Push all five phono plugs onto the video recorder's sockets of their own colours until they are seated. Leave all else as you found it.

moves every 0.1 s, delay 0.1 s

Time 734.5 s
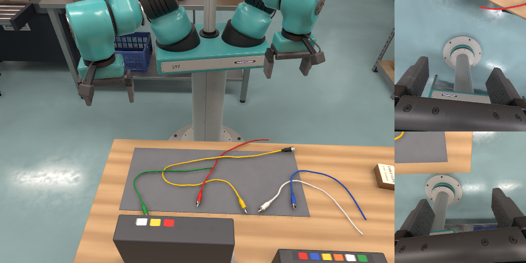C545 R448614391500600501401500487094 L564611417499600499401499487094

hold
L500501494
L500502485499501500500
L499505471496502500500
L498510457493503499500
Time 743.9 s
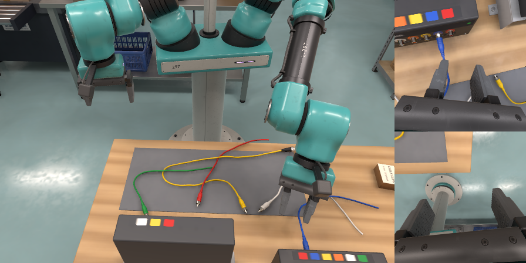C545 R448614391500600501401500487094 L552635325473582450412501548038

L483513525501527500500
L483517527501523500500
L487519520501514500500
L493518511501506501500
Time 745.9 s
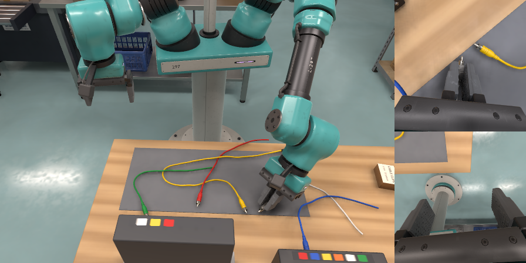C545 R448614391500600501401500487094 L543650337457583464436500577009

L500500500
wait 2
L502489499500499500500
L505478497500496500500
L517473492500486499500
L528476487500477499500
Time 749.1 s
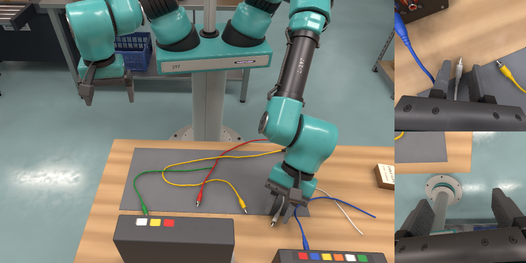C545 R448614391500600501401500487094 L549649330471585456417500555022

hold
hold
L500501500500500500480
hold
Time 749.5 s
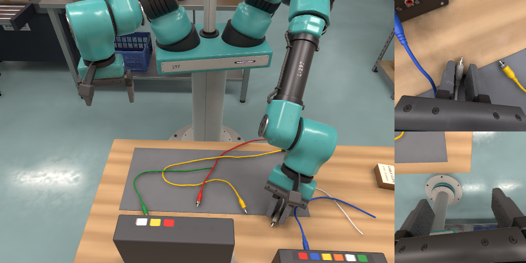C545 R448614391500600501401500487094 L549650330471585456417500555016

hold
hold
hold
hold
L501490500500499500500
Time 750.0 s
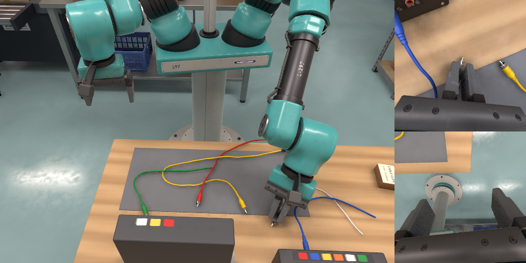C545 R448614391500600501401500487094 L549650330471585456417500555009

L505480499500496500500
L516473494499488500500
L528474491498480501500
L531481490498477501500
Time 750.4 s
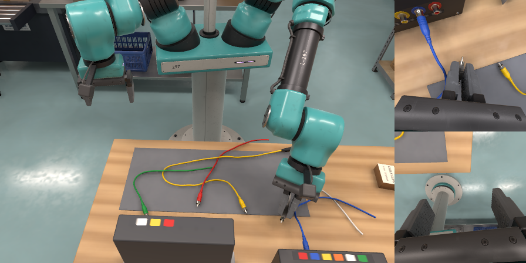C545 R448614391500600501401500487094 L556640328478584451408500540009

L530490489498476500500
L528496487498478500500
L533500480498482501500
L534506474499487500500
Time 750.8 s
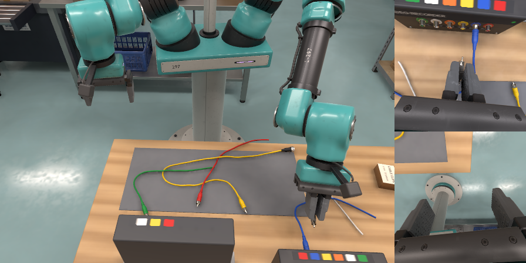C545 R448614392500600501401500487094 L569638321495583444400500509009

L521508475499493500500
L507507481
L502504489
hold
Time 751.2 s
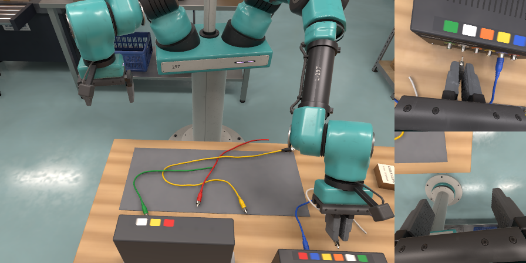C545 R448614391500600501401500487094 L575641313498583444400500503009

hold
hold
L499500499499500500500
L499500497499499500500
L500500495499499500500
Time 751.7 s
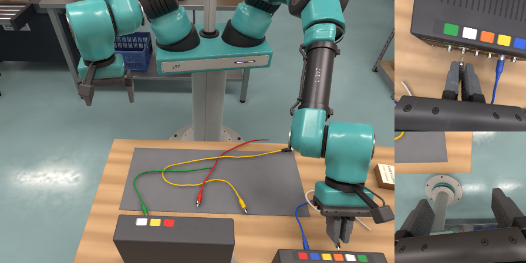C545 R448614391500600501401500487094 L575640313498582443400500503009

L500500494
L500500493
L499500492
L499500492
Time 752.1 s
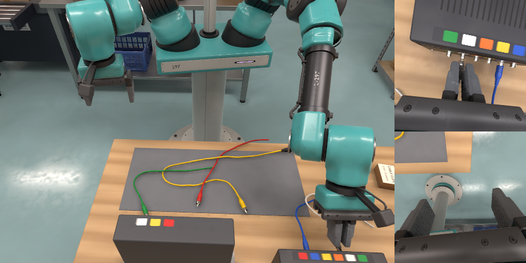C545 R448614391500600501401500487094 L575640311499582443400500502009

L499500492
L500500492
hold
L500501496
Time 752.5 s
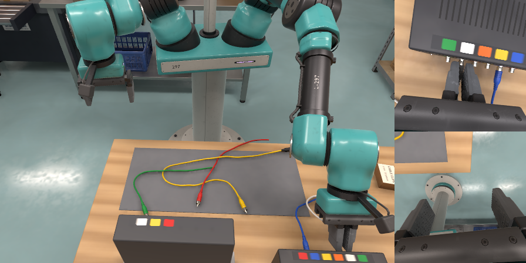C545 R448614392500600501401500487094 L575640309499582443400500502009

hold
hold
L500500499
L500500501
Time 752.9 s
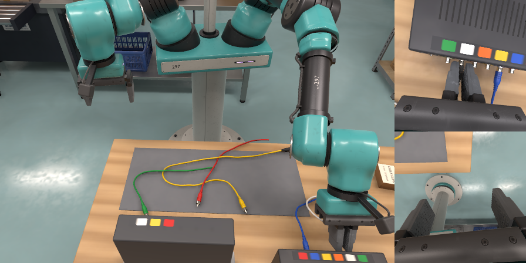C545 R448614391500600501401500487094 L575640309499582443400500502009

L500501502
hold
L499501502
R500500500
L499501502501500500510
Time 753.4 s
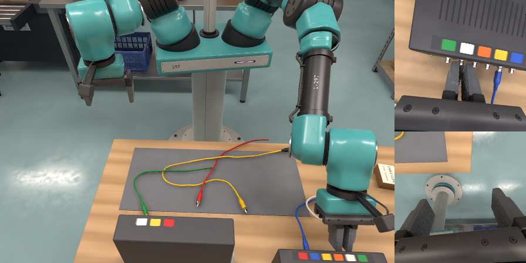C545 R448614391500600501401500487094 L575640309499581442400500502009

L500501502501500500504
hold
hold
hold
hold
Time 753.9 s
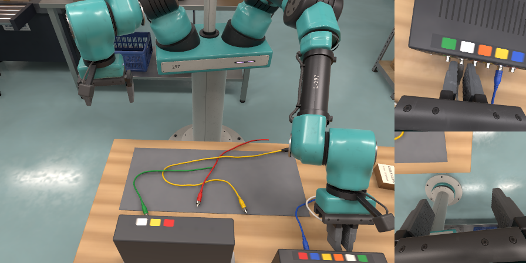C545 R448614391500600501401500487094 L575641309499582442400500502013

L500491505
L498483511500500500524
L487480518500498500500
L473485524501496500500
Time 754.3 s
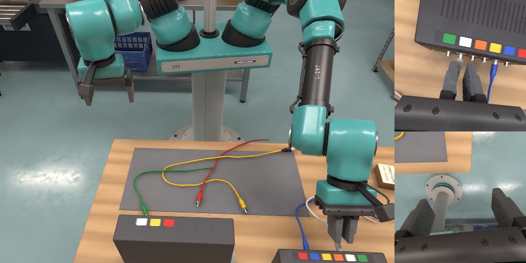C545 R448614391500600501401500487094 L573635314500582442400500500013

L464490526501493500500
L461497526501490500500
L457503526501487501500
L452507528502484501500
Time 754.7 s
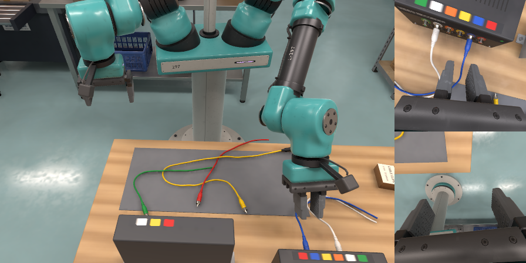C545 R448614391500600501401500487094 L556633325508582444401500486032

L449512528502485500500
L448517528501488500500
L457521523501492501500
L472521514
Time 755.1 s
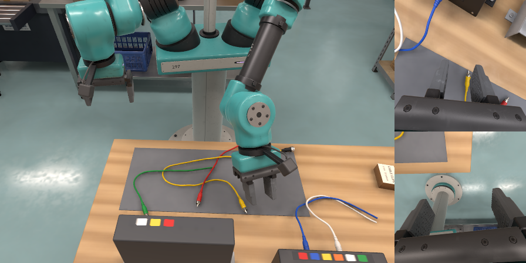C545 R448614392500600501401500487094 L534640336518584448405500468037

L486518507
L495509503
hold
hold
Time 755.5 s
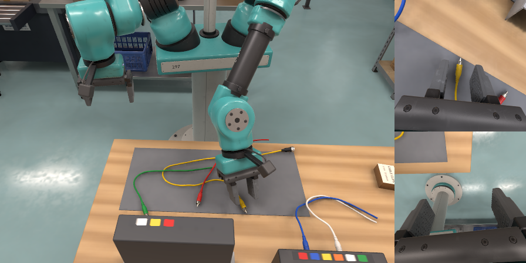C545 R448614391500600501401500487094 L531644338518584448405500468037

L500505500
L499510500500499500487
L499512500
L500511500500500500484
L500508500
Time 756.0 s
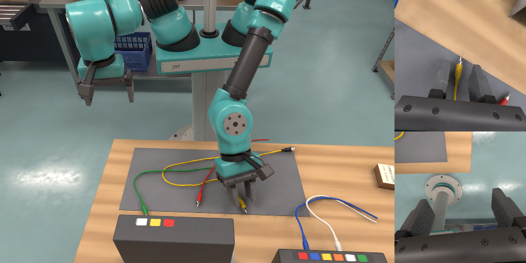C545 R448614391500600501401500487094 L530648338518584449406500467023

L500505500
hold
L500501500
L500500500500500500480
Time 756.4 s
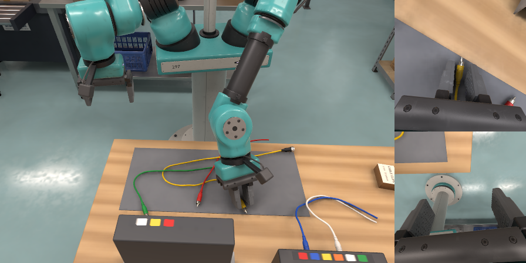C545 R448614391500600501401500487094 L530650338518584449406500467020

hold
L500500500
hold
hold
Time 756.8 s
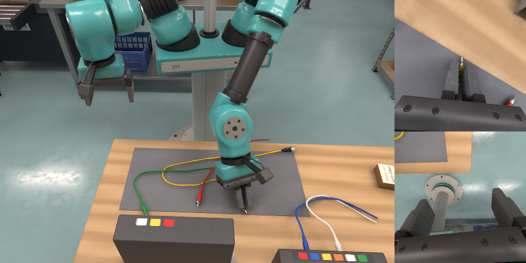C545 R448614391500600501401500487094 L530650338518584449406500467010

hold
L501491499
L505480498500501500500
L517470491500506500500
L531467484500510500500
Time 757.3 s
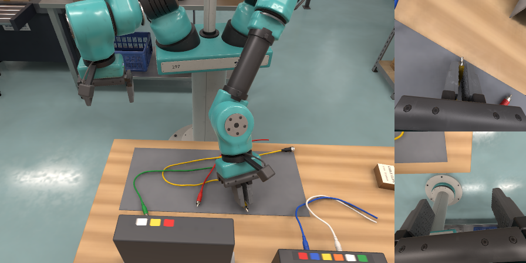C545 R448614391500600501401500487094 L532645337517584448405500469010

L538474480500514500500
L538484478500517500500
L539490477500517500500
L540496475500513500500
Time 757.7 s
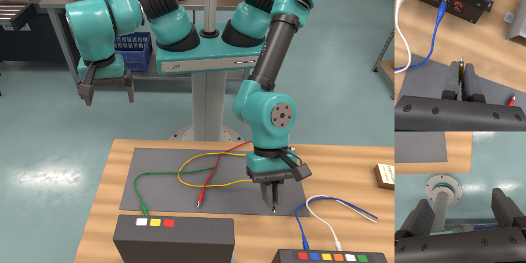C545 R448614392500600501401500487094 L548635329505584446400500491010

L540501473500510499500
L529508475
L517513479
L507515484499500500500
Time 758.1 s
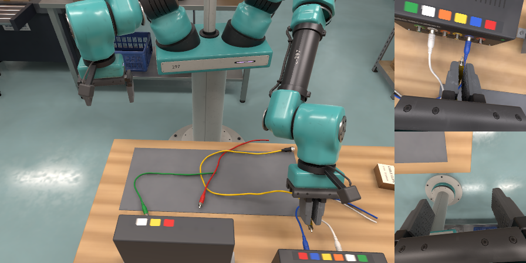C545 R448614391500600501401500487094 L563636318498584446400500503010

L502513489
L499507494
hold
L500500500
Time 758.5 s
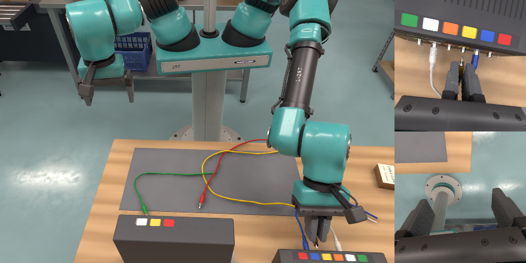C545 R448614391500600501401500487094 L564641314498584445400500503010

hold
hold
hold
L501499498
L501499497
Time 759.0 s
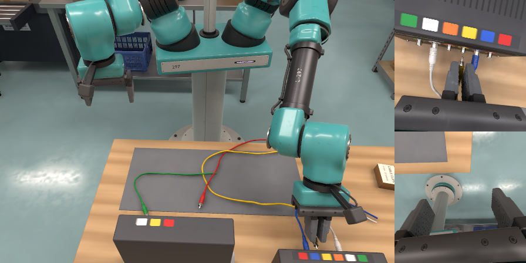C545 R448614391500600501401500487094 L564641313498584445400500503010

L500500495
L499501494
L500501493
L500500492
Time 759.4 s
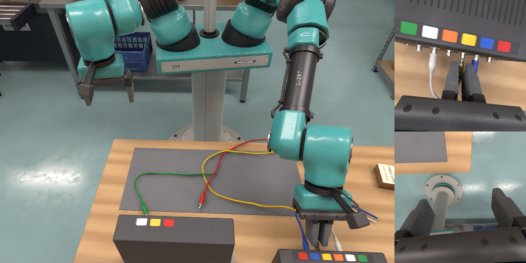C545 R448614392500600501401500487094 L564641311498584445400500503010

L500499491500500499500
L500500492
L500500492
L500500494
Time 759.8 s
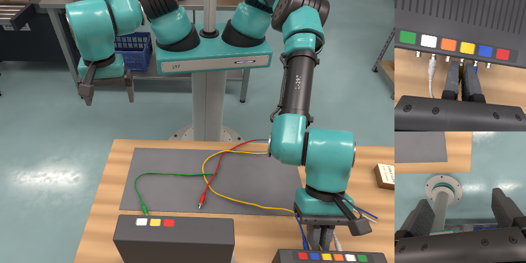C545 R448614392500600501401500487094 L564641309499584446400500503010

hold
hold
L501500496
hold
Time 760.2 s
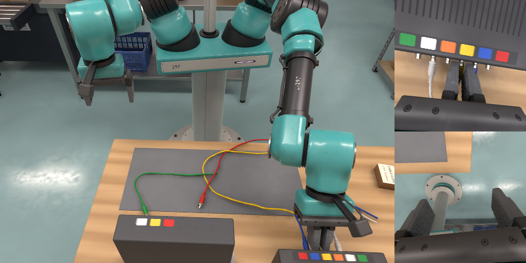C545 R448614392500600501401500487094 L564641309499585447400500503010

hold
L500500499
L500500501
hold
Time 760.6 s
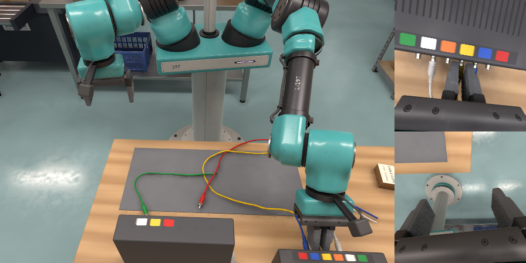C545 R448614391500600501401500487094 L564641309499584445400500503010

L500500502
hold
hold
L500500501501500500510
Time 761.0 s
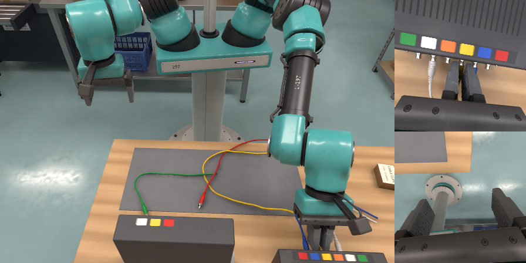C545 R448614391500600501401500487094 L564641309499583445400500503010

L500500501501500500504
L500500501
hold
R500500500
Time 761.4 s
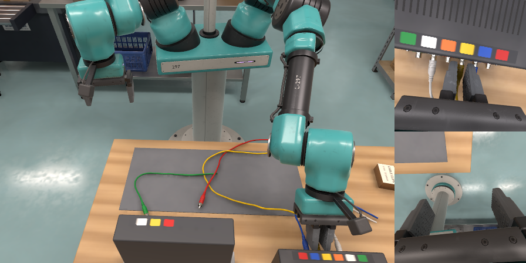C545 R448614391500600501401500487094 L564641309499584446400500503014

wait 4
L500492505
L498483510500500500531
L487479517500501500500
L473483523500503500500
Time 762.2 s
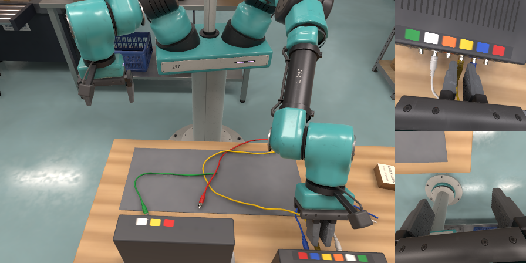C545 R448614391500600501401500487094 L563636312499584445400500503020

L459487528500505500500
L448494530500508501500
L443501529500510501500
L443504528501512500500
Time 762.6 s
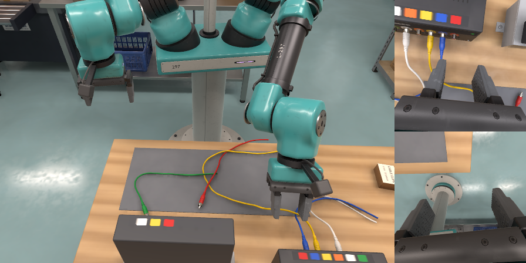C545 R448614391500600501401500487094 L544632324493583445401500512045

L442509527501512500500
L444511526500510500500
L446516525500507500500
L451520522500505501500
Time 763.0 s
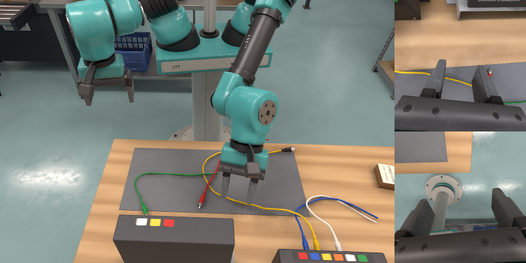C545 R448614391500600501401500487094 L518636336485584447404501528045

L467522515
L481519509
L493511503
hold
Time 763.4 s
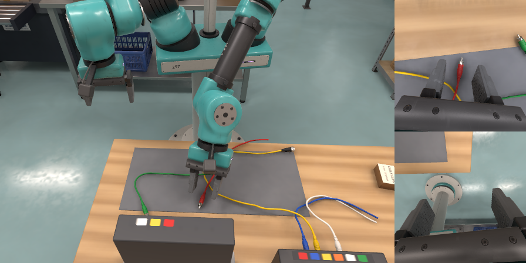C545 R448614391500600501401500487094 L505644341483584448405500530045

hold
hold
L501505499502501499500
L501510499504501498479
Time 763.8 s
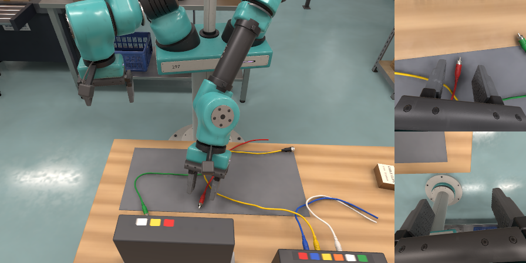C545 R448614392500600501401500487094 L506645341483584448405500531045

L500511500504500499500
L500510500502500499479
L500508500
L500505500
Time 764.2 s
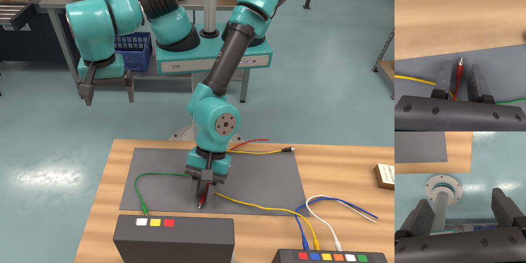C545 R448614391500600501401500487094 L506650341484586452405500532020

L501502500
hold
hold
L500500500500500500480
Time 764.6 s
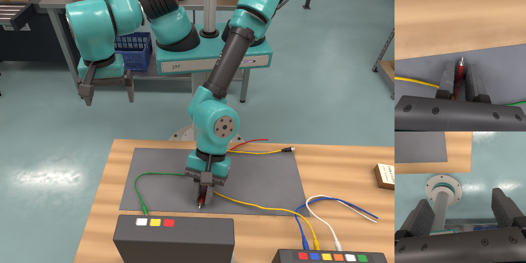C545 R448614391500600501401500487094 L506650341484586452405500532020

hold
hold
hold
hold
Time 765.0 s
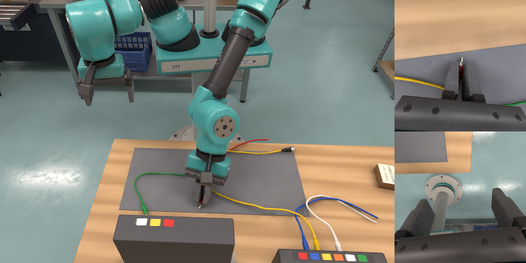C545 R448614391500600501401500487094 L506650341484586452405500532009

hold
L501490499
L504480498
L518472492500497500500
L533471486499494500500
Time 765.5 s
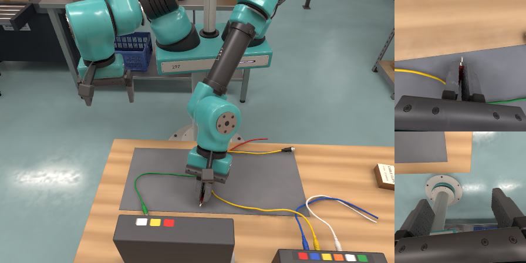C545 R448614391500600501401500487094 L509643340485586452405500530009

L545473481498491501500
L552481478498487501500
L555488475498486500500
L556493473498487500500
